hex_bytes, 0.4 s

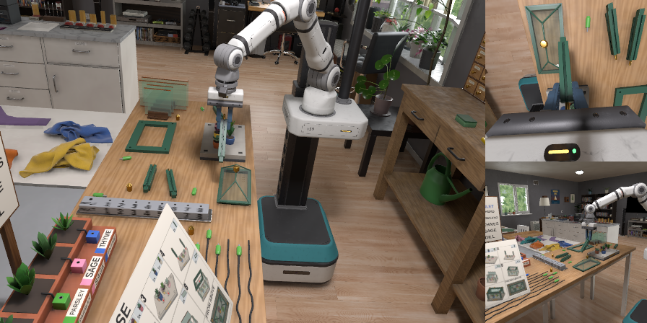R -19 540 1164, 0 100 -1, -100 0 0, 21. Base. Camera 733, 4 50 86, 100 -8 0

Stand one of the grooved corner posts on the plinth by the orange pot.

7FC7FF800800800800E7C67D8007FD
